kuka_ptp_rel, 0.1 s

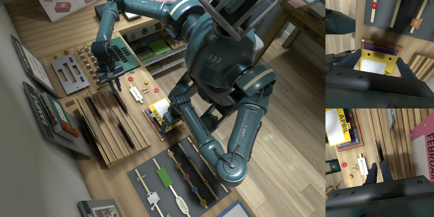R joints 85 54 -87 109 -79 75 -36, 428 -163 129, -4 34 -94, 100 0 -5, 16. L joints 87 35 -104 135 77 -81 11, 278 97 65, 0 0 -100, 100 -1 0, 100. Torso joints 367. Base. Camera 609 367 936, -33 -37 -87, -83 55 9

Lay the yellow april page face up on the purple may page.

R: PTP_REL {A1 -0.82, A2 0.40, A3 -0.46, A4 1.02, A5 -1.77, A6 -1.36, A7 0.37}
L: PTP_REL {A1 -0.69, A2 -0.05, A3 -0.58, A4 -0.44, A5 -1.02, A6 0.38, A7 -0.17}
L: GRIP(95.6)
